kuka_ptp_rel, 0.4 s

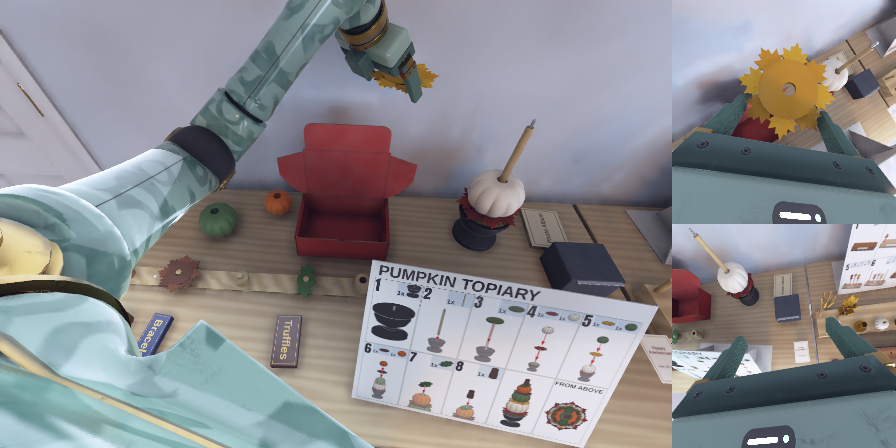R joints 89 61 -76 84 -104 72 -34, 598 -345 1209, 53 36 -76, 57 -82 0, 110. L joints 61 30 -25 91 85 -120 -127, 611 259 1211, 56 -15 -81, -25 -97 0, 97. Torso joints 444. Base. Head 33 50. Camera 99 43 1477, 54 35 -77, 54 -84 0

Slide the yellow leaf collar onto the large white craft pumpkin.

R: PTP_REL {A1 0.12, A2 0.04, A3 -0.03, A4 0.42, A5 -0.26, A6 0.05, A7 0.43}
R: GRIP(109.6)
L: PTP_REL {A1 -0.16, A2 0.24, A3 0.19, A4 0.19, A5 0.17, A6 0.04, A7 -0.08}
L: GRIP(85.0)
SET_base({forward 26.3, left -46.3, turn_left -0.27})
